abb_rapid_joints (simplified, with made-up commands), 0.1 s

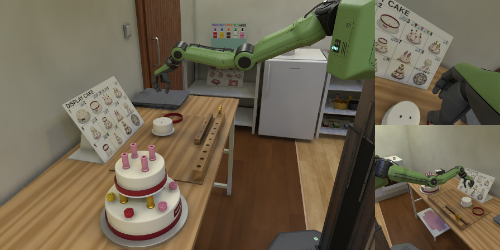R joints 53 25 44 -65 24, 690 -468 234, 0 -1 -100, 76 -65 0, 34, tips 15 22 124, 24 72 125, 7 71 125, -10 40 66. Torso joints 828. Base. Camera 667 836 676, -6 -90 -44, -100 8 -3
MoveAbsJ [52.9,25.3,44.3,-65.4,24.4], v10, fine, tool0;
g_MoveTo 34.0;
Set_thumb [15.3,22.4,124.4];
Set_index [24.2,71.8,125.2];
Set_middle [6.6,71.1,124.9];
Set_ring [-9.9,40.3,65.8];
Set_torso [827.9];
Set_base [0.0,0.0,0.0];

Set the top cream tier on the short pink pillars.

MoveAbsJ [53.0,25.3,45.3,-66.5,24.3], v200, fine, tool0;
g_MoveTo 34.4;
Set_thumb [15.6,22.5,123.6];
Set_index [24.1,72.3,125.0];
Set_ring [-10.0,40.6,65.1];
Set_torso [801.1];
